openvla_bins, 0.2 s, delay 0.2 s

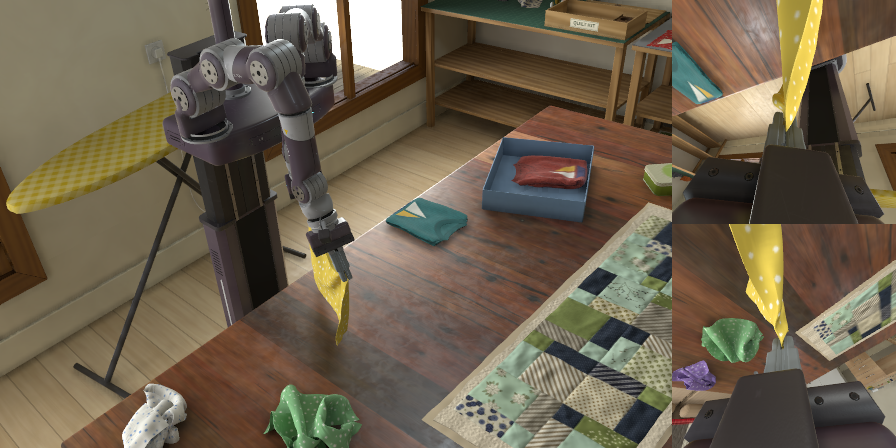R 21 115 1534, 36 89 29, 91 -40 9, 3. L -68 -50 1792, 11 58 81, -97 25 -4, 5. Base. Camera 1214, -9 -82 -56

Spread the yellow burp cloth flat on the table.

135 134 134 129 129 127 0 135 134 135 128 127 130 1 128 128 128
